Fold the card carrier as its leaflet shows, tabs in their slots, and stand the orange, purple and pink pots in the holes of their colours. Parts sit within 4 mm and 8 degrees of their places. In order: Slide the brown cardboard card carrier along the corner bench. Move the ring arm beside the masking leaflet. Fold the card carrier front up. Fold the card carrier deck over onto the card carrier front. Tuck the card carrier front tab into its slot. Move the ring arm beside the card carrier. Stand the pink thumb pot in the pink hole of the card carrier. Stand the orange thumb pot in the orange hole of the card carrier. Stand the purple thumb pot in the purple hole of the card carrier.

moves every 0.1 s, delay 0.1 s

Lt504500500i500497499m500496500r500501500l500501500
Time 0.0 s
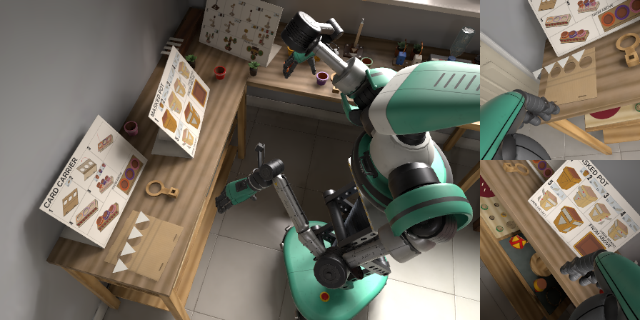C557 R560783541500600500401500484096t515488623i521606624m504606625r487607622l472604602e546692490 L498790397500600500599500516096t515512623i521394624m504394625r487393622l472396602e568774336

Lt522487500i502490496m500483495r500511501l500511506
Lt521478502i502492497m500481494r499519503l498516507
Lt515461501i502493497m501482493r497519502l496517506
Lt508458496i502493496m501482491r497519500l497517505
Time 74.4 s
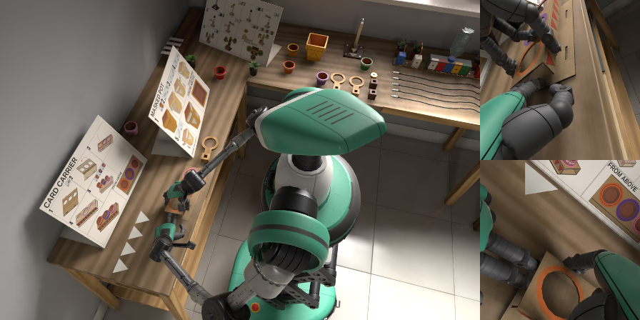C557 R442846421513599496405514529076t523521625i523614621m506610625r490536603l479539560e520780474 L435857388498600503509504400046t552413576i525359599m504345600r490462559l479462555e490782307

R502506502501500505500t497521495m500496501r500512508e505500504 Li498514512
R501505502502499504500m500495501r500511509 Li499514512m500515514
R499505502501499504500 Li500514512m501514514
R499505502501500504500 Li501514512m502515514
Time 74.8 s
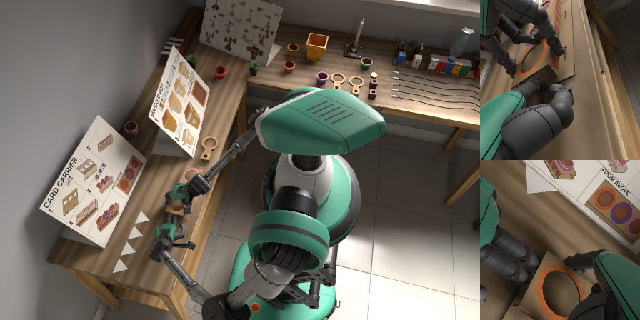C557 R443847421506600500405506529076t523522625i523615620m506612625r489540604l479539560e522780475 L435857388498600504509504400046t552413576i525359599m503346601r490462559l479462555e490782307

R499505502500500503500 Li502514512m502515514
Lm502515515
Li501513512m502515514
R498503503499499500500 Li500513511m500515514
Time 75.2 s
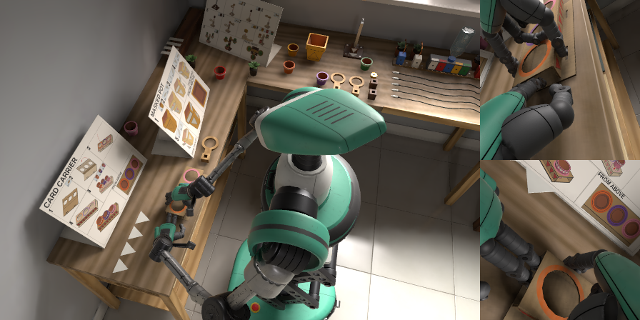C557 R443848421502600501405502530076t523522625i523615620m506611625r489540604l479539560e523781475 L434857388498600503509504401046t552413576i528359599m506346601r490462559l479462555e490782307

Li498513512
Li497514512m498515514
Li496514512m497514514
R499503502499500499500 Li496514512m496514514
R500502502 Li496514512
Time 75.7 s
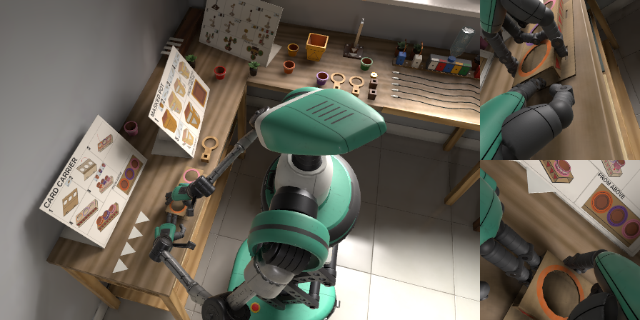C557 R443848421502600501405502530076t523522625i523615620m506611625r489540604l479539560e523781474 L435858388498600504509504400046t552413576i526359599m504345600r490462559l479462555e490782307

Lm498515514
Li498514512
Li499515512m500515514
Li501514512m502514514
Ri501507496m500512497r501496501 Li501514512m503514514
Ri501510494m500516494r502493499 Li502512511
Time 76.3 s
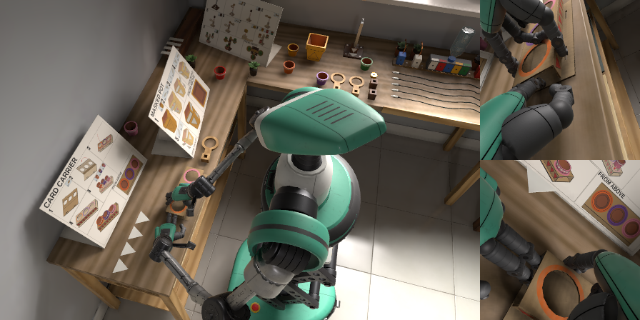C557 R444848420503600501405502530078t523522625i523616620m506614624r490540604l479539560e523781475 L434858388498600504509504400046t552413576i526359599m505345600r490462559l479462555e490782307

Ri502510494m501518492r502492499 Li501511510m502515514
Ri501504498m500505498r502494500 Li500510510
Ri500497502m500496502r499500504 Li499510510m500515514
Ri499495504m500493504r498508509 Li498511510m499514514
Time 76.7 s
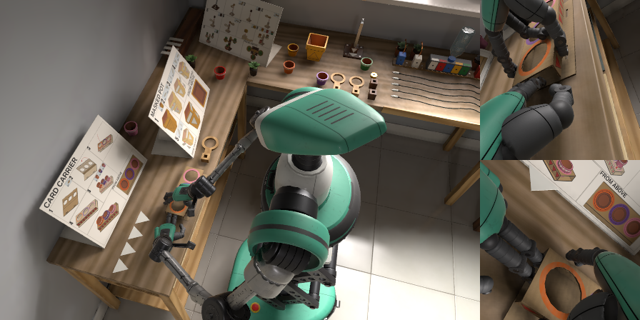C557 R444848420503600500404503529084t522526624i525624615m506627620r492531602l479539560e523781475 L434858388498600503509503401047t552413576i527358598m506345600r490462559l479462555e490782307

Li497513512m498513513
Li496514512m497513513
Ri499493504r500509504
Rr501509503 Li497514513m498512513
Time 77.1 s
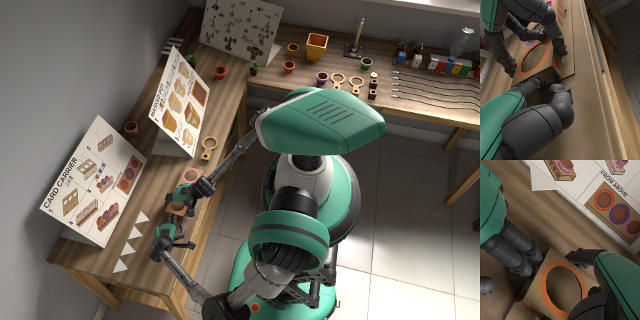C557 R445848420503600501404503529079t522528624i524622616m506623622r490533603l479539560e523781475 L435858388498600503509503400047t552413576i525358598m503345599r490462559l479462555e490782307

Rr499509503 Li498514512m500512512
R495502504499500500500i499492504r498510506 Li500514512m501512513
Rr498512509 Li501514513m502513514
R496502504 Li502513512m503513514
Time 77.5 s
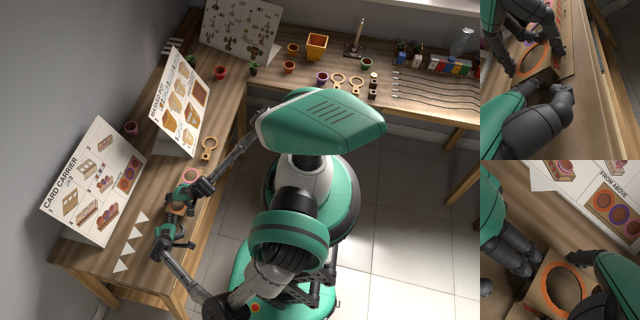C557 R444848420503600500404503529079t521527624i524621617m506623622r490539603l479539560e523781475 L435858388498600503509503400047t552413576i526358598m504344599r490462559l479462555e490782307

Lm503515515
Li501514513m503514514
Ri502510493m498511495r500497502 Li500514513m501514514
Ri502508494r500495501 Li498514513m500514514
Rm498509496r500493500 Li497513512m498515514
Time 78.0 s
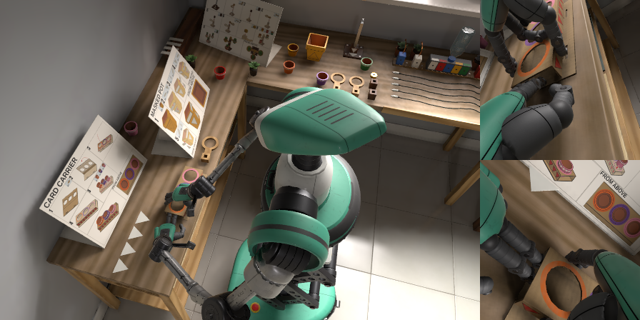C557 R444848420503600501404503529085t521527624i525625614m505629620r490538604l479539560e523781475 L434858388498600503510503401047t552413576i528358599m506345600r490462559l479462555e490782307

Ri500504497r500496501 Li496512511m497515514
Ri500501499r500501505 Li496511510m497515514
Ri499499501r500508508 Li496511510
Li497510510m499514514
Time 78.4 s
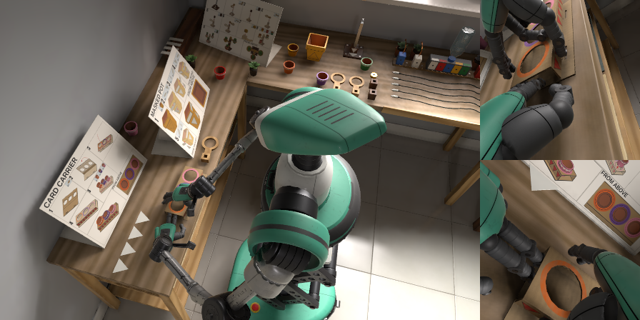C557 R444848420504600500404503529090t522527624i526630610m504634617r490532603l479539560e523780475 L435858388498600503509504400047t552413576i525358599m503345600r490462559l479462555e490782307

Li499511510m500514514
Li500511510m502514514
Li502509508m503514514
Li502511510m504515514
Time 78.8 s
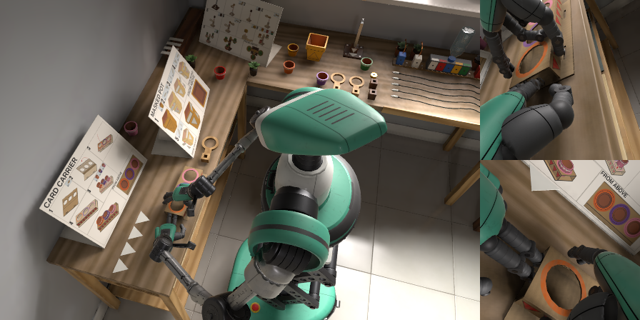C557 R445848420504600501404503529088t521529624i525629611m504634617r489534604l479539560e523780475 L435858388498600503509503400047t552413576i526357598m503345599r490462559l479462555e490782307

Li502514512
Li501513512m503514514
Lm502513513
Li499511510m501512512
R498502503 Li497510510m499511512
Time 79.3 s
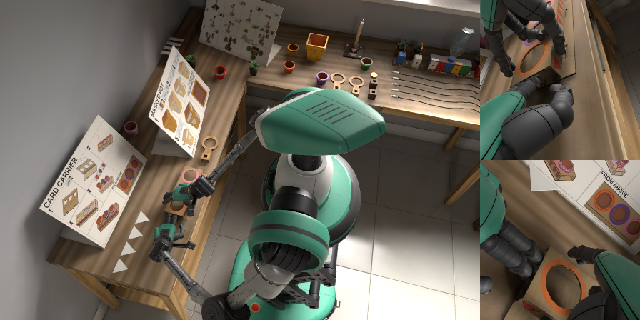C557 R444848420504600501404504529088t521529624i525629611m504634617r489534604l479539560e523780475 L434858388498600503510503401047t552413576i528357598m506344599r490462559l479462555e490782307

R499502503 Li496509510m498510512
R499502502499501500500 Li496509509m497510511
R500503502 Li496513512m497513514
R500503502 Li497512512m498514515
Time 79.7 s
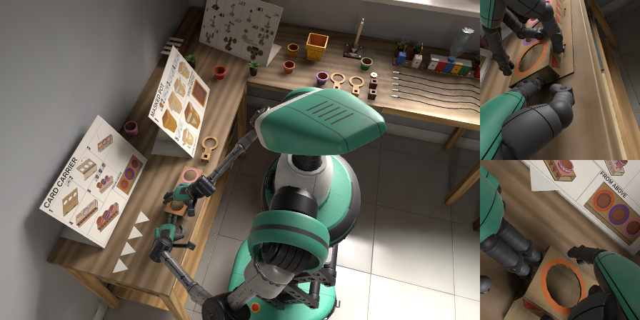C557 R445847420504600501404504529085t520531623i525629611m504634617r489537606l479539560e523781475 L435858388498600503509503400048t552413576i525356597m503343598r490462559l479462555e490782307

R500503502498500499500 Li498514513m499515515
Rr500502499 Li500514513m501515515
R499504502r500503498 Li501514513m502515515
Rr500503498 Li502514513m503515515
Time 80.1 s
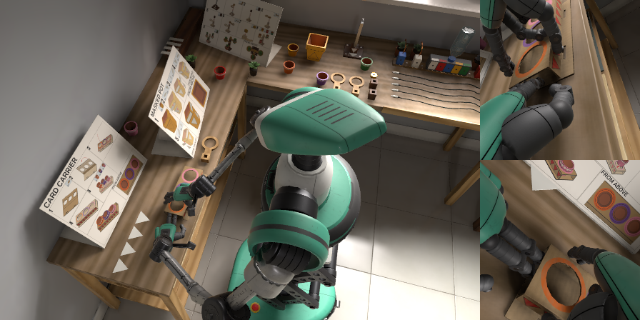C557 R446847420505600500404505529083t520533623i525629611m504634617r489538606l479539560e524780475 L435858388498600503509503400047t552413576i526358598m504345599r490462559l479462555e490782307

Li502514513
Ri501499501r500501502
R497502503i501498502r500498503 Li500514512
R499502502 Li499513512m500515515
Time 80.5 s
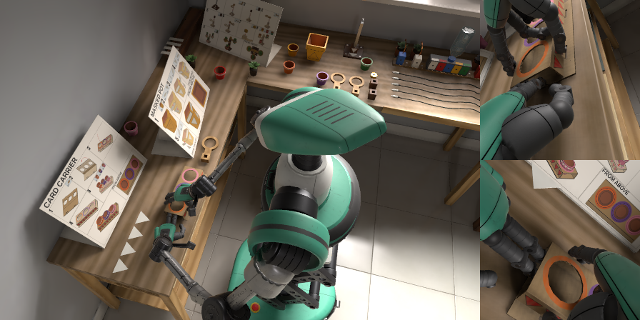C557 R446848420505600499404505529082t520535623i525630611m504634617r490540604l479539560e524781475 L434858388498600503509503401047t552413576i527358599m506345600r490462559l479462555e490782307

R501503501i500500499 Li498513512m499515515
R502503500i500505496 Li497514512m498515514
R502503501i499506495r500501502 Li496514512m497515514
R501503501i500506494r500502502 Li496514512m497515514
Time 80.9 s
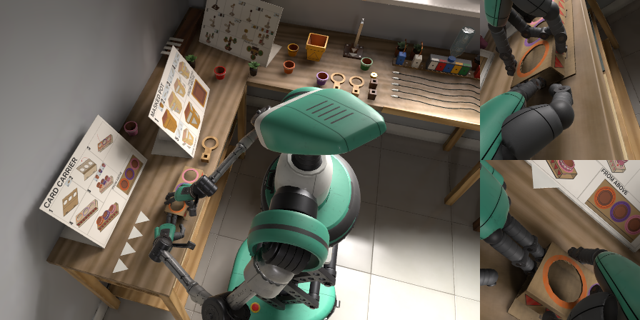C557 R447848420505600499404505529082t520536622i525632609m504635617r490538606l479539560e525781476 L434858388498600503509504400046t552413576i526358599m505345600r490462559l479462555e490782307

Ri500502498r500502501
Ri500497502m501500500r500503501 Li498514512m499514513
Li499514512m500513513
Li500514512m501513513
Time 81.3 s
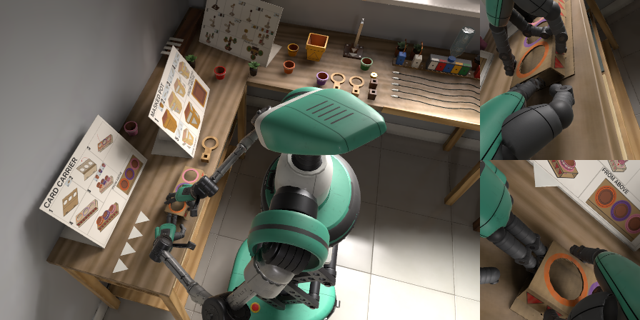C557 R448848420505600499404505529081t520537622i525632609m504636616r490539606l479539560e525781476 L435858388498600504509504400047t552413576i525358599m503345600r490462559l479462555e490782307

R498502502m500498501r500499500 Li501513512m502512512
R498501502499500499500m499498501 Li502513511m502512512
R498501502499500498500m499497502r500498500 Li501512511m502512512
R498501502t500506498 Lm501511512
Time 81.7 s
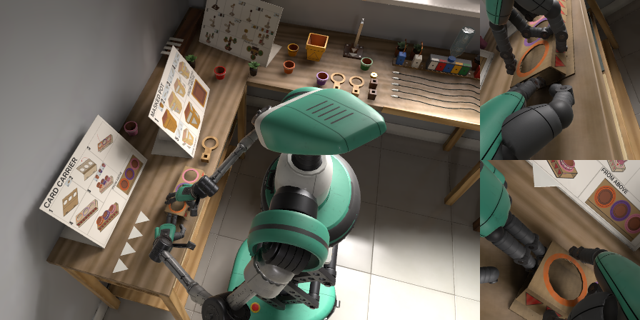C557 R448847420505600499404506529082t520536622i525631609m504635617r489538606l479539560e525781476 L434858388498600503509503400047t552413576i527358598m505344599r490462559l479462555e490782307

R498501502500501498500 Li500510510
R498501502499501498500r500501500 Li499510510m499511512
Li498510510m498512513
R498502502500500499500 Li497511511m497514514
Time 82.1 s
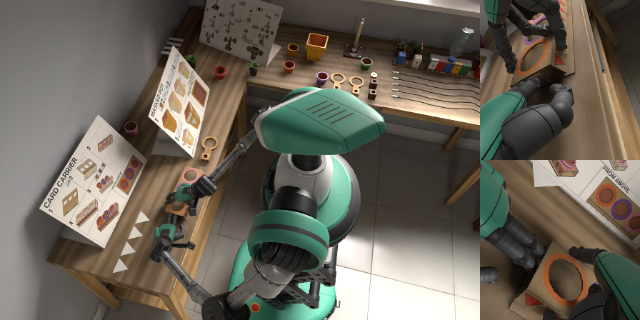C557 R448847419507600498405507529082t520536622i525631609m504635617r489538606l479539560e524781476 L434858388498600503509503400048t552413576i527357597m505343598r490462559l479462555e490782307

Li497511511m497515515
Li497512512
Li498513512
Ri498489508m500487506 Li499514513m500514514
Ri497485510m500486507 Li500514513m501514514
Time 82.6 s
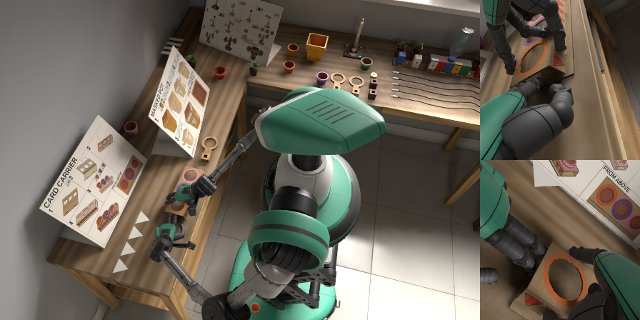C557 R448847419507600499405507529082t520536622i525631610m504634617r489538606l479539560e524780476 L435858388498600503509503400047t552413576i525357598m503344599r490462559l479462555e490782307

Rt500508497m500489505 Li501514513m502513513
Rt500512496i498490506m500494503 Li501514513m502512513
Rm500496502 Li501514513
Ri499492505 Lm501511512
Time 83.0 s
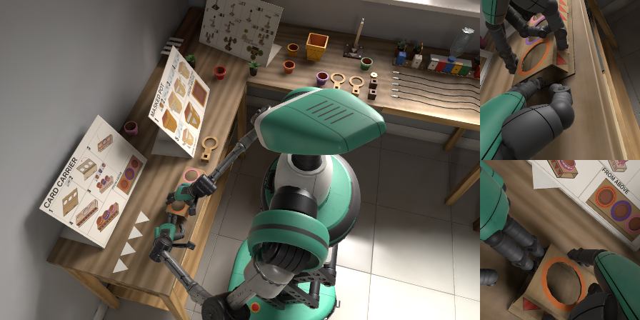C557 R447847419506600499404507529081t520532623i524627613m504629620r489538606l479539560e524780476 L434858388498600503509503400047t552413576i527358598m505344599r490462559l479462555e490782307

R499503502 Li500513512m500513513
Li499513512m499515515
Li498513512
Li497513511m498515514
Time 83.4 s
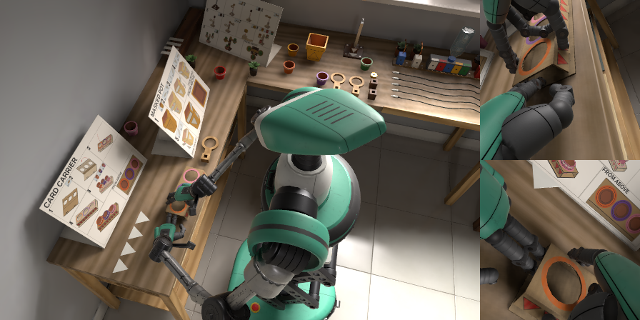C557 R447847419507600499404507529081t520533623i524628613m503629620r489538606l479539560e524780476 L434858388498600503509503400047t552413576i526358599m504345600r490462559l479462555e490782307

Li497512511m498515514
Li497513512m498515514
Li497514512m498513513
Li498514512m499512512
Li499514513m500511512
R498503502 Li500514512m502510511
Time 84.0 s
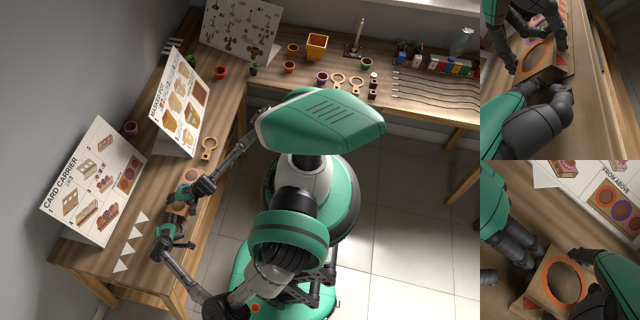C557 R448847419507600499404507529080t520533623i524628612m503629620r489538606l479539560e524780476 L435858388498600503509504400047t552413576i525358599m503345599r490462559l479462555e490782307

R496503503 Li501514513m502509511
R493503504 Lm503511512
R492503504 Li501514513m502513514
R493503504 Lm502512513
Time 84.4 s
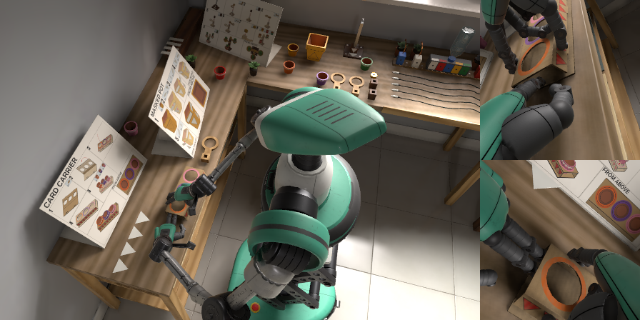C557 R447847420507600499404507529080t519532623i524627613m503628620r489538606l479539560e524780475 L434858388498600503509503400047t552413576i527357598m505344599r490462559l479462555e490782307

R494503504 Lm501512512
Li499514512m500511511
Li498514512m499511511
Li497514512m498513513
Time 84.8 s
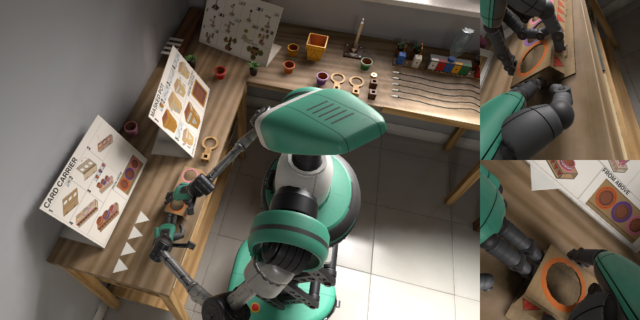C557 R446847420507600498404507529080t519531623i524626614m503628620r489538606l479539560e523780475 L434858388498600503510503401047t552413576i527358599m505345599r490462559l479462555e490782307

Li496514512m498515514
Ri498489507m501487505 Li497513512
Rm500485505 Lm499514514
Ri498490506 Li499512511m500512513
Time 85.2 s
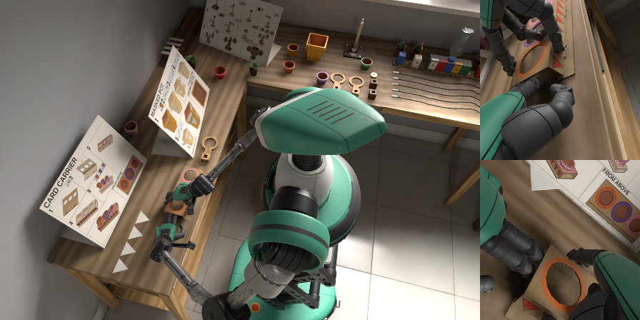C557 R445847420507600498404507529079t520531623i523625614m504626621r489538606l479539560e523780475 L435858388498600503509503400047t552413576i525358598m503345600r490462559l479462555e490782307

R499504502t500516495m500490504 Li500512512m501511512
Rt500518494i499493504m500492503 Li500513512
Li500514513m502513514
Li501513512m502515515
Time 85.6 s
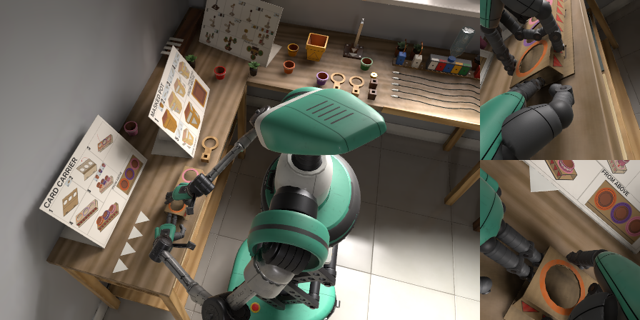C557 R445847420506600498404507529079t519530624i523624615m503623622r489538606l479539560e523780475 L434858388498600503509503400047t552413576i526357598m504344599r490462559l479462555e490782307

hold
Li500513512m501515515
Li499513512m500515515
Li498512511m499515514
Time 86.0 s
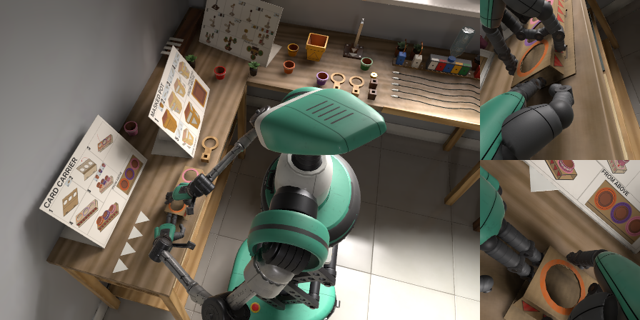C557 R445847420506600498404506529079t519530623i523623615m503623622r489538606l479539560e523780475 L434858388498600503509503400047t552413576i527358599m505345600r490462559l479462555e490782307

Li497512511m498515515
Li496512511m498515515
Lm498515515
R500504502500501499500
R501505502 Li499512511m500515515
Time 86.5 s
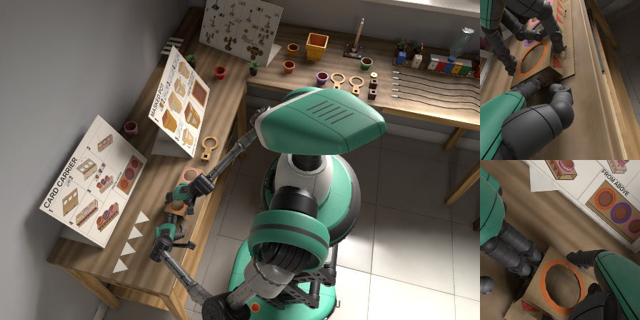C557 R445847420506600498404506529078t519530624i523624615m503623622r489538606l479539560e523780475 L435858388498600503509504400047t552413576i525358599m503345600r490462559l479462555e490782307

R502505501500500500500
Li501512510m502515514
R501504502500501499500
R500504502 Li501513511m502515514
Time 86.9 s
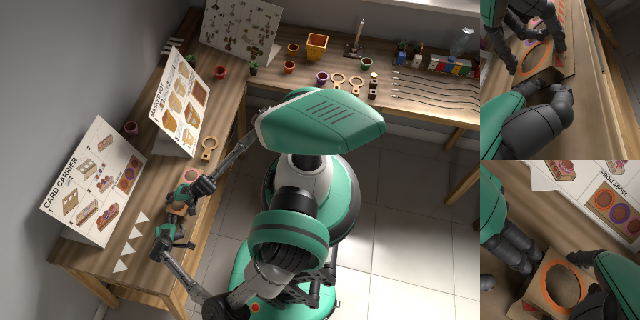C557 R446847420504600499404504529079t519530623i523624615m503624622r489538606l479539560e524781476 L434858388498600503509504400047t552413576i526358599m504345600r490462559l479462555e490782307

Li501512511m502514514
Li500510510m501513513
Li499508509m500513513
Li498509509m499513513
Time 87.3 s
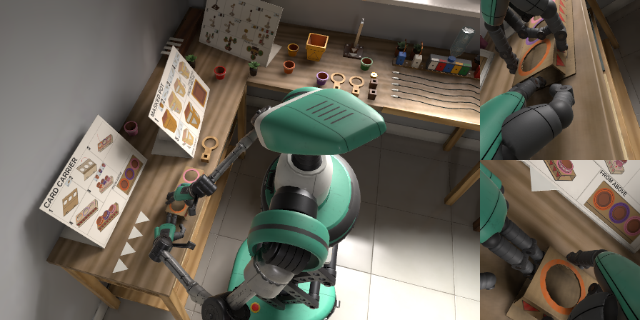C557 R446847420504600499404504529078t519530624i523624615m503624622r489538606l479539560e524781475 L434858388498600503509503400047t552413576i527358598m505345599r490462559l479462555e490782307

R500505502500500499500 Li497512511m498513513
R500505502500500500500 Li497510509m498512513
R500505502501501501500 Li497512511m498512513
R499506502 Li497514513
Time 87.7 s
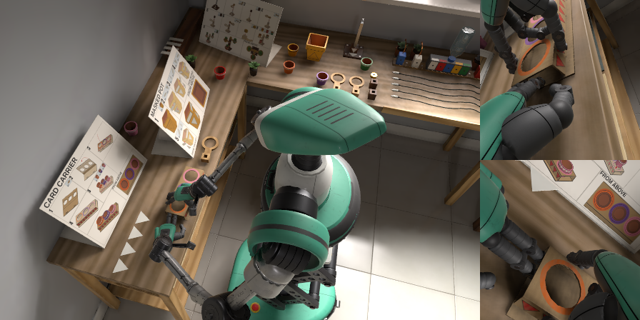C557 R446847420503600499404503529078t519530624i523624615m503624622r489538606l479539560e525781476 L435858388498600503509503400048t552413576i526357598m504344599r490462559l479462555e490782307

R499506502501500500500 Li498514512m499514514
R500505502500500501500 Li500514513m501515515
R500506502t500512496r500501501 Li501514513m502515515
R499506502500501501500t499508498 Li502513512m503515515
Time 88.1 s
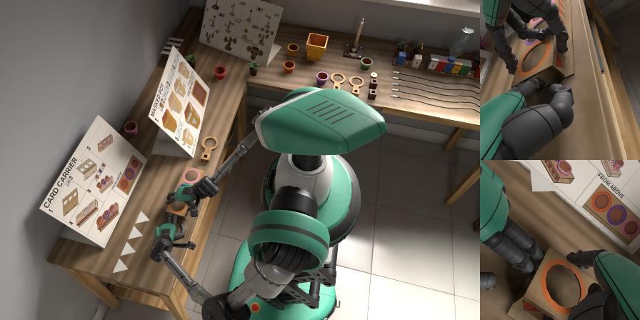C557 R446847420500600500404500529078t519530623i523623615m503624622r489538605l479539560e526781476 L435858388498600503509503400047t552413576i526358598m504345600r490462559l479462555e490782307

R499506502501501501500t498506498r500502503 Li501514512
R500507502501500501500r501504504 Li501514513
R500507502501500501500t499508498i499495503m500493502r501505505 Li499514512
R501507502501500502500t499509498m500494502r501507506 Lm499515514
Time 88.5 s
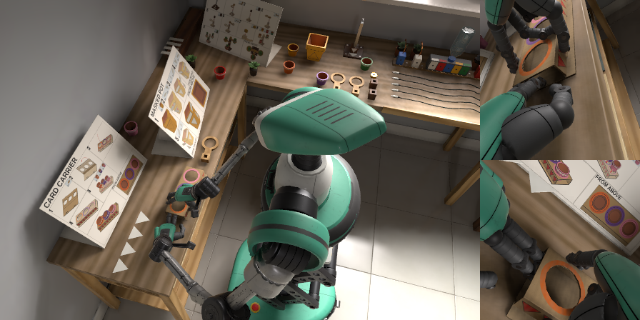C557 R446848420498600501404498529079t518528623i523622616m503622623r489537605l479539560e526782475 L434858388498600503509503401047t552413576i528358599m506345600r490462559l479462555e490782307

R501508502 Li497514512
R501508502500500502500 Li496514512m497515514
Ri499494504r500502503 Li496513511m497514513
Ri499493504r500504504 Li497512511m498513513
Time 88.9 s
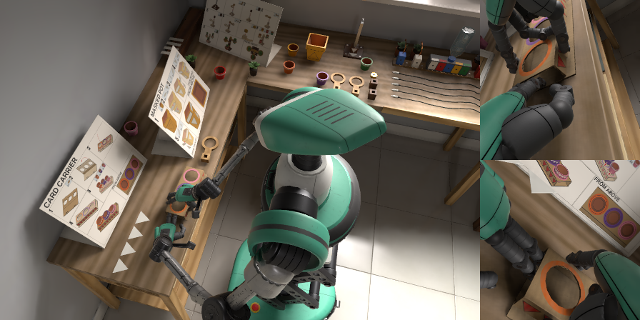C557 R446848420496600502404496529079t518528623i522622616m503622622r489537605l479539560e526782475 L435858388498600503509504400046t552413576i526358599m504345600r490462559l479462555e490782307

R500508502i499492505r501505506 Li498511510m499512512
Ri499491505r500507507 Li499510510m500511512
Li501510510m501511512
R500508502500501500500r499508508 Lm502511512
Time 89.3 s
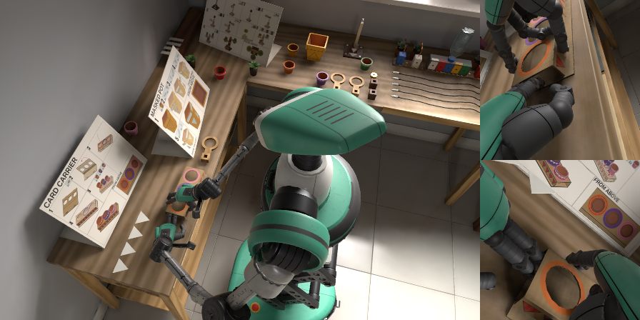C557 R446848420496600502404496529078t518528623i522621617m503622623r490537605l479539560e526782475 L435858388498600503509503400048t552413576i525357598m503344598r490462559l479462555e490782307

Li502513512m503513514
R500507502499500499500 Li502514513m503515515
hold
Li500514513m501515515
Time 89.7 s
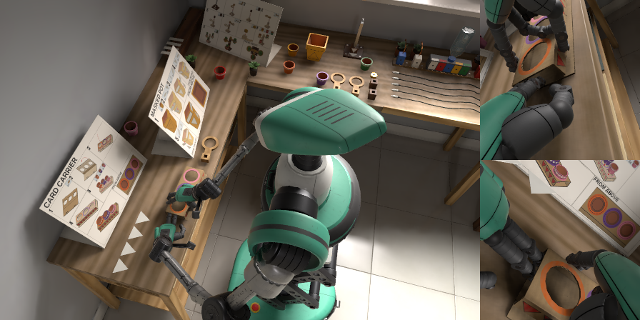C557 R446847420497600502404497529079t518528623i522621617m503622623r490537605l479539560e526782475 L434858388498600503509503400047t552413576i528357598m506344599r490462559l479462555e490782307

R500507503500500499500 Li499514513m500515515
Li497514513m498515515
R499507503499500499500 Li496514512m497515514
Li496513512m497515515
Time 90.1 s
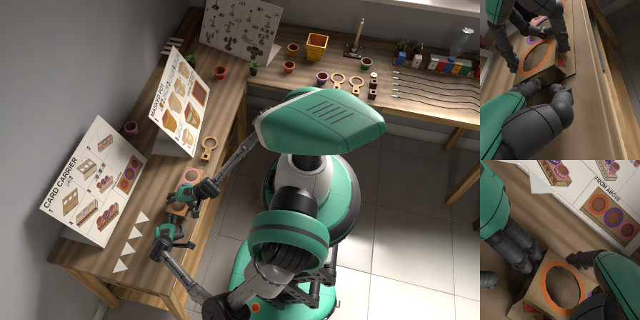C557 R446847420498600501404497529079t518528623i522621617m503622623r490538605l479539560e526782475 L434858388498600503509503400047t552413576i526358599m504345600r490462559l479462555e490782307

Lm497515514
Li497514512m499514514
Li499513512m500514514
R499508503500500500500 Li500513511m502514514
Li501513511m503515514
R499508503500500500500 Li502513512m504515515
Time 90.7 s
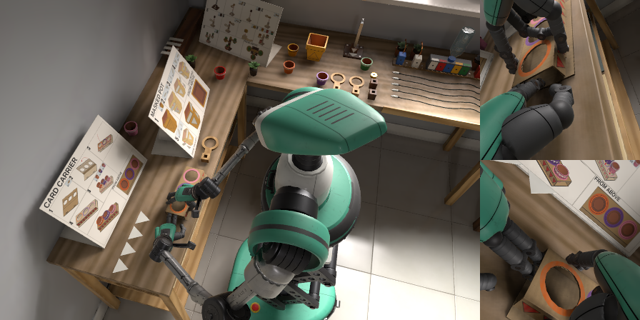C557 R446847420497600501404497529079t518528624i522621617m503622623r490537605l479539560e526782475 L435858388498600503509503400047t552413576i526358599m503345600r490462559l479462555e490782307

Li502514512m504515514
R499508503500500501500e500499501
hold
R499509503500500501500 Li498514512m500514514
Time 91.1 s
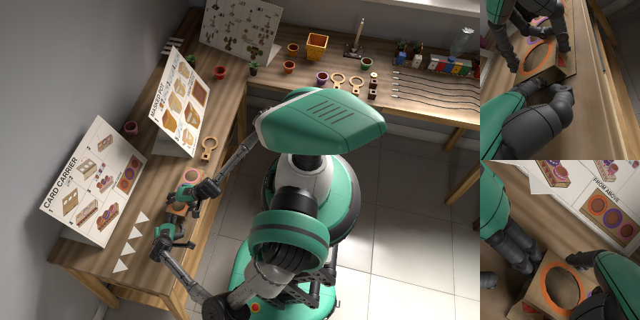C557 R446847420496600502404496529079t518527624i522620617m503621623r490537605l479539560e526781476 L434857388498600503510503401046t552413576i528359599m506345600r490462559l479462555e490782307

Li497513511m499513513
Li496512511m498513513
Li496511510m497513513
Li496510510
Li497510510
Li499511510m500514514
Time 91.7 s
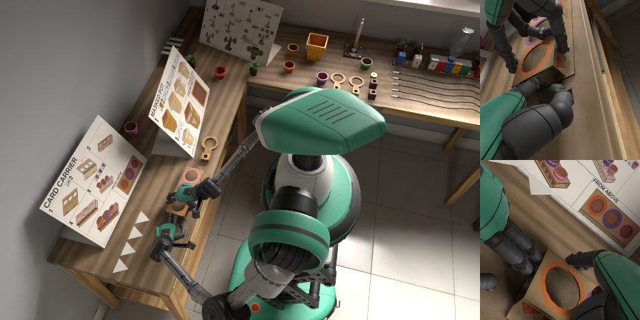C557 R446847420496600502404495529079t518527624i522620617m503621623r490537605l479539560e526781475 L435858388498600503509503400047t552413576i525357598m503345599r490462559l479462555e490782307

R499508503500501499500 Li500513512m502514514
R499507503499501498500 Li501514512m503514514
R498507503499500498500 Li502515513m504515514
R498507503499500498500 Li502515513m504515515
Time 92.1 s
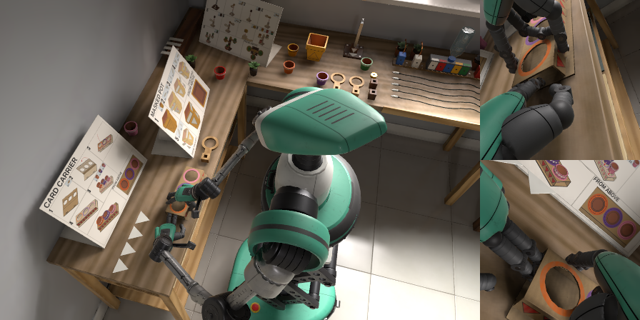C557 R446847420497600501404497529079t518527624i522620617m503621623r490537606l479539560e525781475 L434858388498600503509503400046t552413576i526358599m505345600r490462559l479462555e490782307

R498506503499500497500 Li502514512
R498506503499500497500 Li500514512m502514513
R498505504499500497500 Li499513512m500515514
R498505504499500497500r500501499 Li497513511m499515514
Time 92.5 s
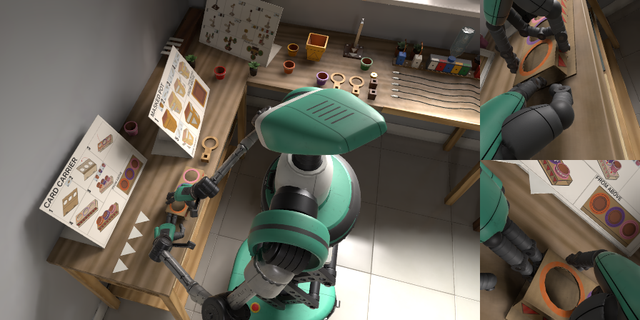C557 R445847420500600501404499529079t518526624i522620617m503621623r490539607l479539560e525781475 L434858388498600503510503401046t552413576i528358599m506345600r490462559l479462555e490782307

Li496512511m498513513
Rr500499497 Li495513511m497512512
R499506503r500499499 Li496512511m497511512
Li497511511m498511512
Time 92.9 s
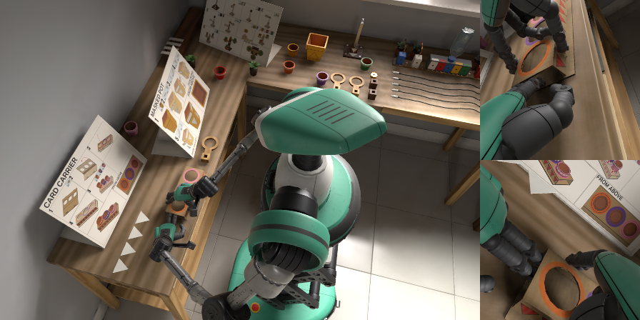C557 R445847420500600500404500529080t518526624i522620617m503621623r490538605l479539560e525781475 L435858388498600503509503400047t552413576i525358599m503345599r490462559l479462555e490782307

Ri499487506m501487503r500500501 Li498511510m500511512
Ri499486507m501486504r500500501 Li500513512m502514514
Rm501487503 Li501514513m503515515
Rt500513497m501489503 Li502514513m504515515
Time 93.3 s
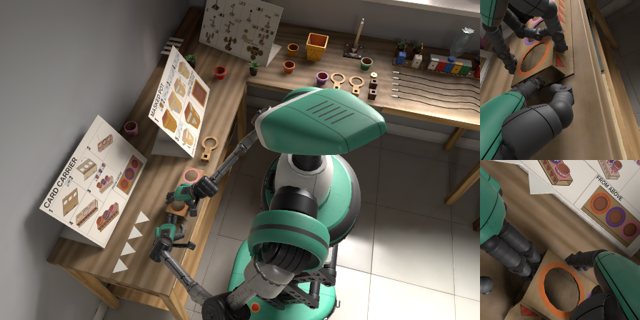C557 R445847420500600500404500529079t518524624i522619618m503618623r490538606l479539560e525781475 L434858388498600503509503400047t552413576i526358598m504345599r490462559l479462555e490782307

Rt500514497 Li501514513m503515515
Ri500489505
Rt499515496 Lm501515514
Li498513512m499515515
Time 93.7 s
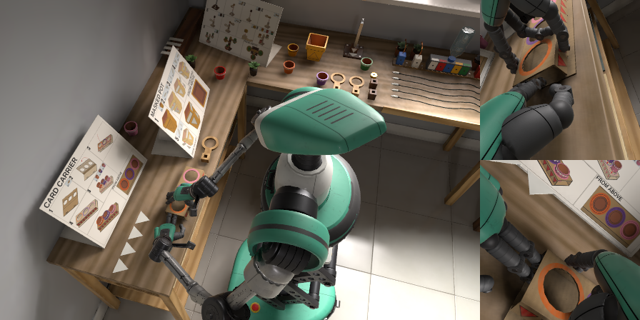C557 R445847420499600500404499529079t518524624i522618618m503618623r490538606l479539560e525781476 L434858388498600503509503401046t552413576i528358599m506345600r490462559l479462555e490782307

Li497512511m498515514
Li496511510m497515514
hold
Li497511510m498514514
Lm499513513
Li499512511m500512513
